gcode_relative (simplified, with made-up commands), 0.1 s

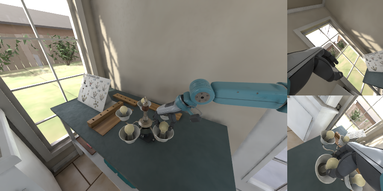R 472 -217 199, -1 0 -100, 73 69 -1, 37, tips 16 19 124, 21 70 125, 5 71 126. L 534 472 699, 57 0 -82, -82 0 -57, 30, tips 16 -24 124, 21 -69 125, 4 -69 125. Base. Head -18 28. Camera 194 -28 535, 83 -28 -48, -31 -95 0

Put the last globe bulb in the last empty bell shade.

T1 G91 G1 X0.2 Y-0.4 Z-0.5 A0.0 B0.0 C-9.0 S21.6
T1 M100 (thumb) -0.1 1.3 -0.4
